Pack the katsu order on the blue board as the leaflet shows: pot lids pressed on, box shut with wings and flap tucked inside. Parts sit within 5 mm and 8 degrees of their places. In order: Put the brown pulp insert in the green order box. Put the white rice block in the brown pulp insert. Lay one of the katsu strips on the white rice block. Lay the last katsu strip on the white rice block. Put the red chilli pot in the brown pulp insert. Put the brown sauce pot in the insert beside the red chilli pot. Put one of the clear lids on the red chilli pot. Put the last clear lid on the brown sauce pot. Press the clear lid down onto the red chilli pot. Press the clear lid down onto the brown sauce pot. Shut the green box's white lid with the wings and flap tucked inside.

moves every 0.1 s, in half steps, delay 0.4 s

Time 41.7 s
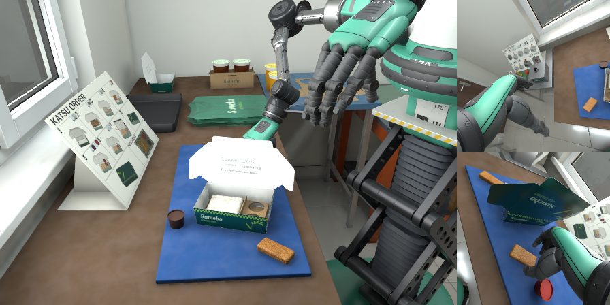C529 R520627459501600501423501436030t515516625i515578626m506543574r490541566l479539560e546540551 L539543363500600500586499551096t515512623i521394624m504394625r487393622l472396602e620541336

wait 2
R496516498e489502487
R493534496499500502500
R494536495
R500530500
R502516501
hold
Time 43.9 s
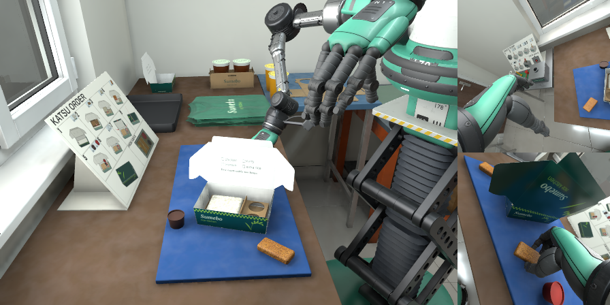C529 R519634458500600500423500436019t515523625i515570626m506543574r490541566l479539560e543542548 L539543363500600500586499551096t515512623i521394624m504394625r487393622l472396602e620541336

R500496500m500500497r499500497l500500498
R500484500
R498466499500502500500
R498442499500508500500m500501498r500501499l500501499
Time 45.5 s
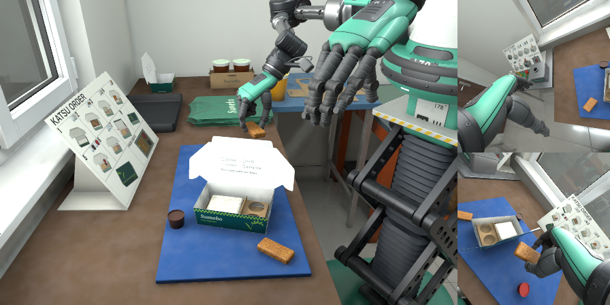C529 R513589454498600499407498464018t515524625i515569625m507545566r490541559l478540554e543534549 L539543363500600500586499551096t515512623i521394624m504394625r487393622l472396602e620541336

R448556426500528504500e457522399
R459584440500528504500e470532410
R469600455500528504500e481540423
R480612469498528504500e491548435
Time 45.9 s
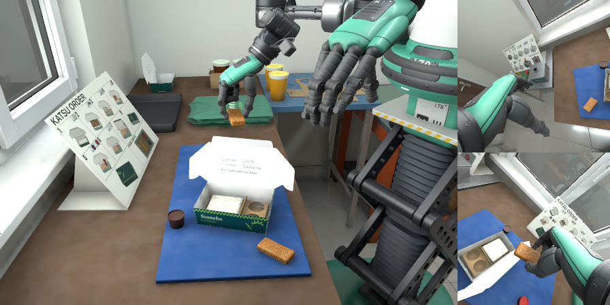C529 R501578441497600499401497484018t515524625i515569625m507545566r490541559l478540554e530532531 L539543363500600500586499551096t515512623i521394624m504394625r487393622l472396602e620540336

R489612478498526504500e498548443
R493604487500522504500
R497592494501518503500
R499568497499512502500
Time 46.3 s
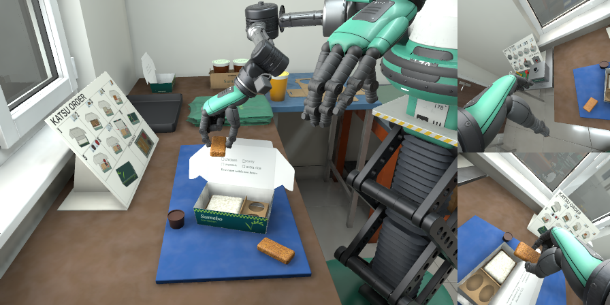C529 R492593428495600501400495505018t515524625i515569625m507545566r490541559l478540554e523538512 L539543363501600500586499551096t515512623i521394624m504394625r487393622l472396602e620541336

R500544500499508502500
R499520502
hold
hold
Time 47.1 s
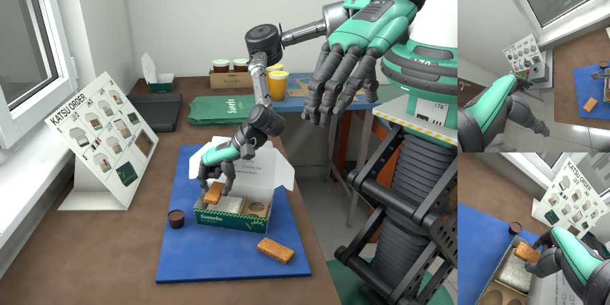C529 R489620424493600502404493526018t515524625i515569625m507545566r490541559l478540554e524550499 L539543363500600500586499551096t515512623i521394624m504394625r487393622l472396602e620540336

R504506500501498503500
R508512502502496505500
R508522502502496505500
R502524501
R500524500e499504493
R500516500t500506499i501495499
R499508502t500502500i500498500
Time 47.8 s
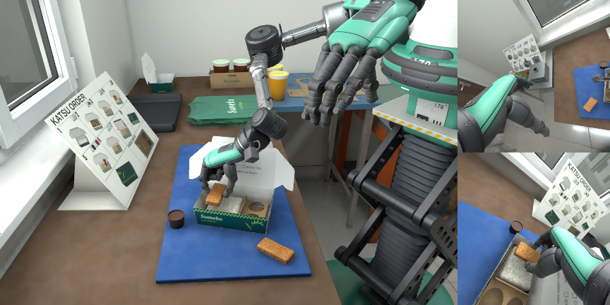C529 R490622424491600502403491524018t515524625i515569625m507545566r490541559l478540554e524551499 L539543363500600500586499551096t515512623i521394624m504394625r487393622l472396602e620540336

Rt500499500i500501500
Rt500499500i500501500
Rt500498500i500502500
Rt500498500i500502500
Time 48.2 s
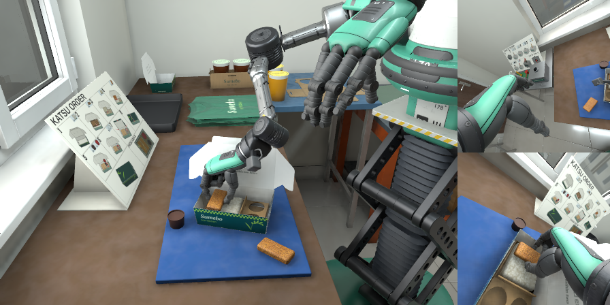C529 R490626424490599503403490523018t515524625i515569625m507545566r490541559l478540554e524552498 L539543363501600500586499551096t515512623i521394624m504394625r487393622l472396602e620541336

Rt500497500i500503500
Rm500500501r500500501l500500501
Ri500501500m500499504r500499503l500499502
Rt500500499m500500506r500498503l501498503
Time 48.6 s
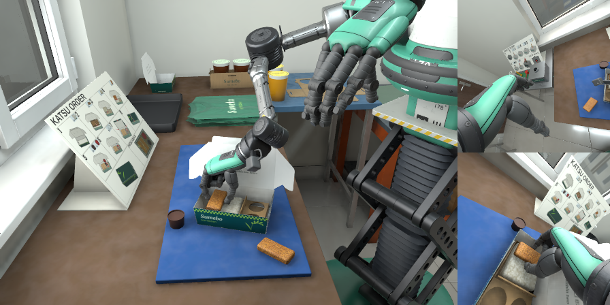C529 R490626425490599502403490523021t515521625i515572626m507545566r490541559l478540554e524552498 L539543363500600500586499551096t515512623i521394624m504394625r487393622l472396602e620541336

Rm500500506r500499503l501499503
R498500499m500500504r500500502l501499502
Rr500500502l500500502
Rm500500501r500500502
R500498500
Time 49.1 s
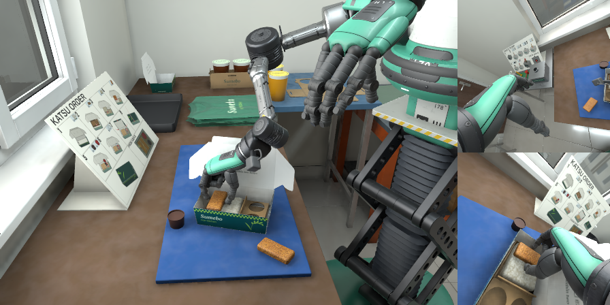C529 R490626425490599502403490523025t515519625i515574626m507544570r490540562l478539556e524552498 L539543363500600500586499551096t515512623i521394624m504394625r487393622l472396602e620541336

Rr500501501l500500501
Rr500501501
R500496500
R500482500
R502466501t500497501i500503500
R504464497500494500500t500496501i500504500
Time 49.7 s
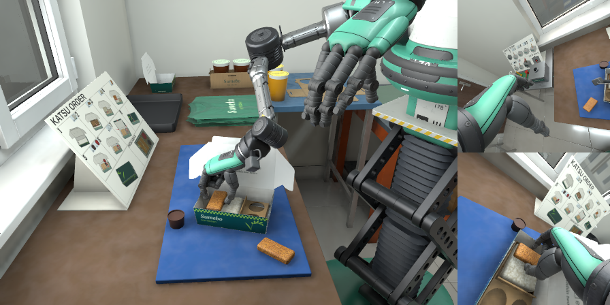C529 R490626424490599502403490523024t515519624i515574626m507544574r490540565l478539559e524552498 L539543363500600500586499551096t515512623i521394624m504394625r487393622l472396602e620541336

R509470491501488498500t500496500
R519474476501480498500
R530474464499472497500
R536480456500464496500
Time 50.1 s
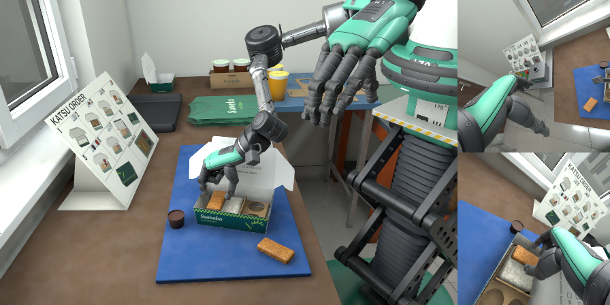C529 R490622424490599502403490523027t515518624i515576626m507544574r490540566l478539560e524551499 L539543363500600500586499551096t515512623i521394624m504394625r487393622l472396602e620541336

R539486455500462496500e497486494
R539490455500462496500e497486492
R537490454500462496500e498490490
R536494456500462496500e498494490
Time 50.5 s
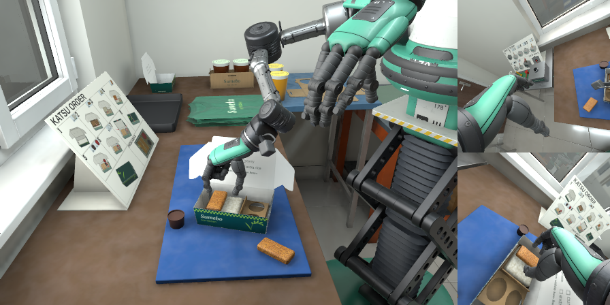C529 R494616419491600501401491506031t515515624i515578626m507544574r490540566l478539560e523549500 L539543363501600500586499551096t515512623i521394624m504394625r487393622l472396602e620541336

R538498457500462496500
R538500457500464496500
R538502457502464496500
R538510457502462496500
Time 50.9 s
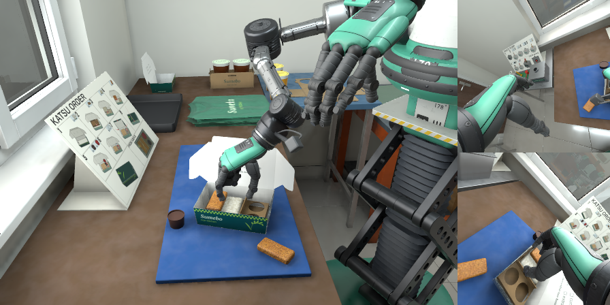C529 R502614409494600499402494479031t515515624i515578626m507544574r490540566l478539560e523546498 L539543363500600500586499551096t515512623i521394624m504394625r487393622l472396602e620540336

R537516458502462496500
R538524461502462496500e501502480
R539530464502462496500
R537536472501466498500
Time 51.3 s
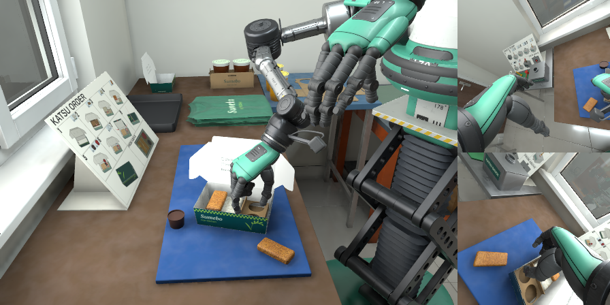C529 R510615400497600499412497453031t515515624i515578626m507544574r490540566l478539560e522546495 L539543363500600500586499551096t515512623i521394624m504394625r487393622l472396602e620541336

R530538482499472497500
R522532489499478497500
R513524496501486498500
R507512499500492500500
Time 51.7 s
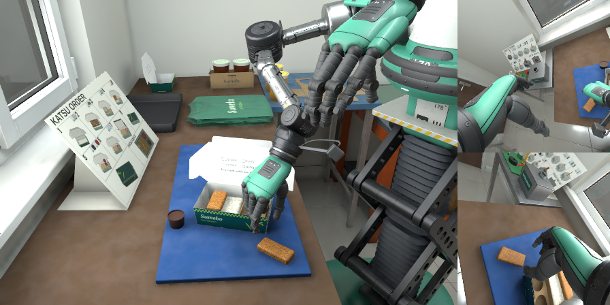C529 R519620392500600501428500431031t515515624i515578626m507544574r490540566l478539560e523547491 L539543363500600500586499551096t515512623i521394624m504394625r487393622l472396602e620541336

R502504501500498500500
hold
R500498500
hold
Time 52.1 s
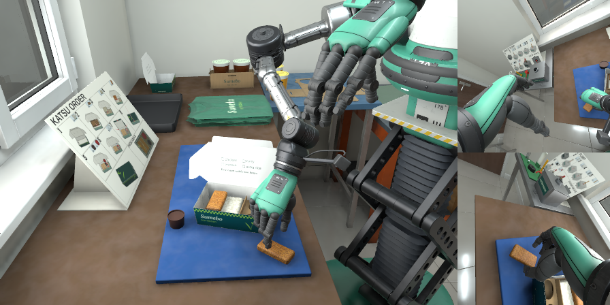C529 R523627390501600501438501422031t515515624i515578626m507544574r490540566l478539560e524550489 L539543363500600500586499551096t515512623i521394624m504394625r487393622l472396602e620541336

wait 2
R496518495499500502500
R493534492498500504500
R497540494e507516486
R499530497
R500518500
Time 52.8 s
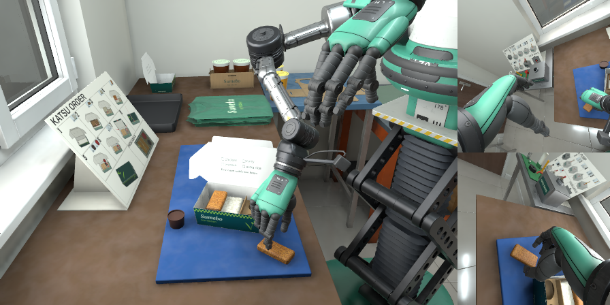C529 R523627390501600501438501421031t515515624i515578626m507544574r490540566l478539560e524550489 L539543363500600500586499551096t515512623i521394624m504394625r487393622l472396602e620541336

hold
hold
Rt500504500i500496500
Rt500506500i500494500
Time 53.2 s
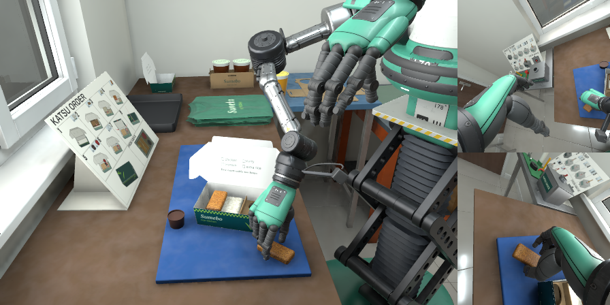C529 R522634388499600500438500421031t515515624i515578626m507544574r490540566l478539560e525553486 L539543363500600500586499551096t515512623i521394624m504394625r487393622l472396602e620540336

Ri500494500
Rt500504500i500494500
Rt500504500i500494500
Ri500493500
Rt501500500i500497499
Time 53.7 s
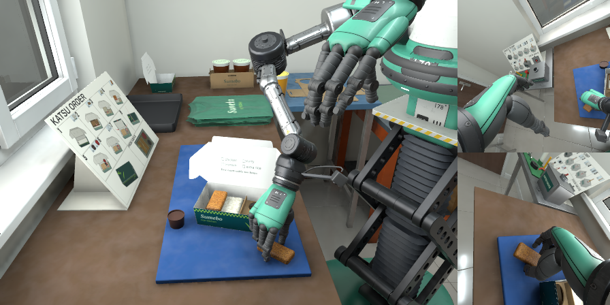C529 R522635388499600500438500421026t515518624i515575626m507544574r490540566l478539560e525554486 L539543363500600500586499551096t515512623i521394624m504394625r487393622l472396602e620540336

Rt501505499i501494498m500500499r500500499l501501499
Rm500500497r500500497l501500497
Rt500507499i501494499l501500497
Rm500500497r500500497l500500497
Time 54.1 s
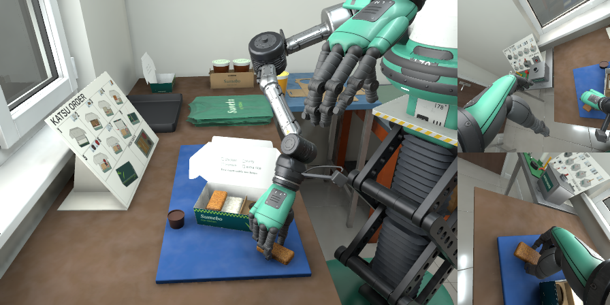C529 R522635388499600500438500421020t515521624i515569626m507544574r490540566l478539560e525554486 L539543363500600500586499551096t515512623i521394624m504394625r487393622l472396602e620540336

Rm500500497r500500497
Rm500500497l500501498
hold
Rm500500498r500501498
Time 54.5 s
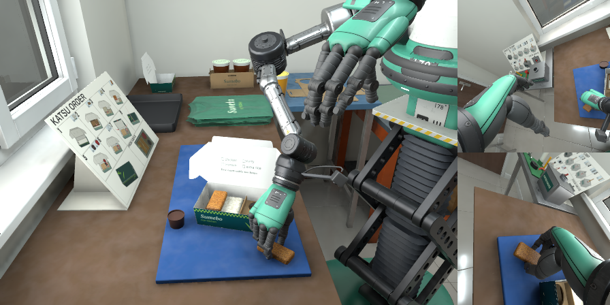C529 R522635389499600500438500421019t515521624i515568625m507544571r490540563l479539557e525554486 L539543363500600500586499551096t515512623i521394624m504394625r487393622l472396602e620540336

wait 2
R500484500500502500500l500501499
R499466502500506500500
R499442502499516502500
R498426504496526503500
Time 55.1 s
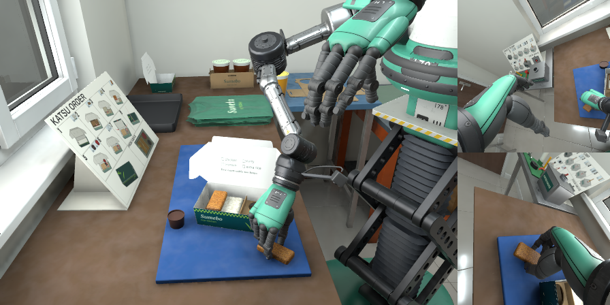C529 R522635388499600500438500421019t515522624i515568625m507544567r490541560l479540554e525554486 L539543363500600500586499551096t515512623i521394624m504394625r487393622l472396602e620540336

R495414506495534506500e492470503
R491412509495538506500e492468498
R485416515496538507500e494470499
R480424521497538505500e495476502
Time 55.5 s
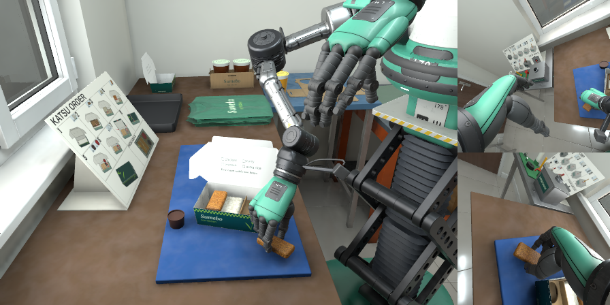C529 R522628389499600500434499425019t515522624i515568625m507544567r490541559l478541554e524552487 L539543363501600500586499551096t515512623i521394624m504394625r487393622l472396602e620540336

R473434531497540505500e495478506
R465448541496540507500e495484513
R463470551498540508500e497490519
R462494557498540508500e498498521
